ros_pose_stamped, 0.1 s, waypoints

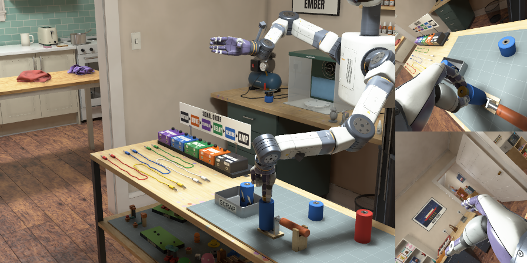R 600 -117 568, 50 87 7, 85 -50 14, 96, tips 15 -12 123, 21 106 124, 4 106 125, -13 107 122, -28 104 102. L 538 449 137, 0 0 -100, 13 99 0, 20, tips 16 -29 124, 24 -63 125, 6 -65 125, -10 -42 56, -22 -42 51. Base. Camera 885 2023 827, -7 -96 -28, -100 8 -1
right_pose: {position: {x: 0.5999, y: -0.1165, z: 0.5675}, orientation: {x: -0.564, y: -0.381, z: -0.658, w: 0.322}}
right_gripper: {position: 0.0960}
right_thumb: {thumb_x: 0.0149, thumb_y: -0.0120, thumb_z: 0.1231}
right_index: {index_x: 0.0211, index_y: 0.1056, index_z: 0.1242}
right_middle: {middle_x: 0.0039, middle_y: 0.1063, middle_z: 0.1253}
right_ring: {ring_x: -0.0125, ring_y: 0.1067, ring_z: 0.1216}
right_little: {little_x: -0.0281, little_y: 0.1044, little_z: 0.1022}
left_pose: {position: {x: 0.5378, y: 0.4489, z: 0.1367}, orientation: {x: 0.064, y: 0.998, z: 0.002, w: 0.001}}
left_gripper: {position: 0.0204}
left_thumb: {thumb_x: 0.0160, thumb_y: -0.0287, thumb_z: 0.1242}
left_index: {index_x: 0.0239, index_y: -0.0630, index_z: 0.1250}
left_middle: {middle_x: 0.0061, middle_y: -0.0652, middle_z: 0.1249}
left_ring: {ring_x: -0.0099, ring_y: -0.0423, ring_z: 0.0561}
left_little: {little_x: -0.0217, little_y: -0.0417, little_z: 0.0508}
base: {forward: 0.0000, left: 0.0000, turn_left: 0.000}

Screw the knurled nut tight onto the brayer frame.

right_pose: {position: {x: 0.6002, y: -0.1163, z: 0.5675}, orientation: {x: -0.564, y: -0.382, z: -0.658, w: 0.323}}
left_pose: {position: {x: 0.5383, y: 0.4482, z: 0.1364}, orientation: {x: 0.104, y: 0.995, z: 0.000, w: -0.001}}
left_gripper: {position: 0.0287}
left_thumb: {thumb_x: 0.0164, thumb_y: -0.0239, thumb_z: 0.1243}
left_index: {index_x: 0.0241, index_y: -0.0684, index_z: 0.1251}
left_middle: {middle_x: 0.0057, middle_y: -0.0705, middle_z: 0.1252}
left_ring: {ring_x: -0.0095, ring_y: -0.0411, ring_z: 0.0572}
left_little: {little_x: -0.0214, little_y: -0.0417, little_z: 0.0507}
base: {forward: 0.0000, left: 0.0001, turn_left: -0.001}
